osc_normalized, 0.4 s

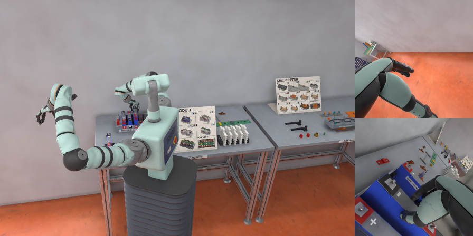R 378 -552 133, -2 -1 -100, -87 -49 2, 12, tips 15 22 104, 15 55 106, 6 38 53. L 400 298 527, 1 0 -100, -100 0 -1, 81, tips 13 10 103, 18 -89 104, 3 -90 105. Base. Camera -461 1245 1287, 23 -82 -52, -95 -30 4

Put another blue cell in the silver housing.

[0.002, -0.006, -0.127, 0.000, 0.000, 0.000, 1.00, 0.000, 0.000, 0.000, 0.000, 0.000, 0.000, 0.000, 0.000, 0.000, 0.000, 0.000, 0.000, 0.000, 0.000, 0.000, -1.00, 0.000, 0.000, 0.000, 0.000, 0.000, 0.000, 0.000, 0.000, 0.000, 0.000, 0.000, 0.000]
